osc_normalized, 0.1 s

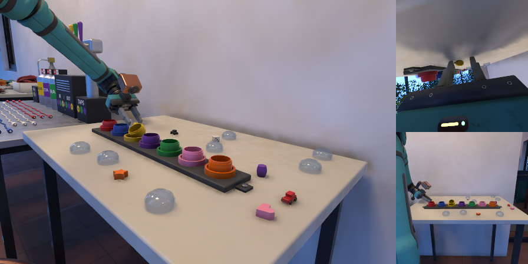R 621 -39 17, -19 -78 -60, 97 -23 0, 37. Camera 0 -680 191, 84 50 -23, 52 -86 4

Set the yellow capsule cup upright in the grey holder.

[-0.002, -0.002, 0.029, 0.048, -0.015, 0.000, 0.33]
